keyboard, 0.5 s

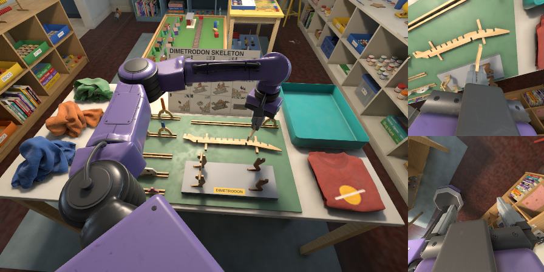R 654 298 -247, 0 100 0, 68 0 -74, 94. L 179 480 448, 0 100 1, 82 0 -57, 5. Base. Head 47 50. Camera 677, 0 77 64, 100 0 0

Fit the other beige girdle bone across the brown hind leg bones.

L> d12 f6 s76 q20 x5
